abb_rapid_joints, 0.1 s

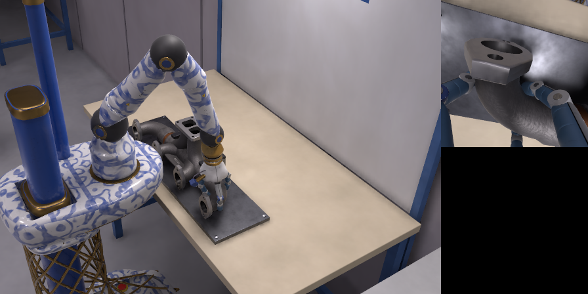R joints 56 32 24 137 -45 15 -66, 331 -171 63, 5 0 -100, 27 96 1, 73, tips 0 -56 146, 14 10 149, -49 34 147. Torso joints 583. Base. Camera -395 -1320 1231, 44 68 -58, 85 -53 2
MoveAbsJ [55.9,31.5,24.5,137.0,-44.8,15.5,-66.0], vmax, fine, tool0;
g_MoveTo 72.7;
Set_thumb [0.0,-55.7,146.2];
Set_index [14.2,10.2,148.5];
Set_middle [-49.4,33.8,147.1];
Set_torso [582.5];
Set_base [0.0,0.0,0.0];

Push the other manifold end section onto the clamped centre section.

MoveAbsJ [56.0,30.9,25.3,137.7,-44.1,15.4,-65.9], vmax, fine, tool0;
g_MoveTo 57.6;
Set_thumb [1.0,-31.8,144.1];
Set_index [-20.8,-8.9,120.5];
Set_middle [-18.4,20.6,143.2];
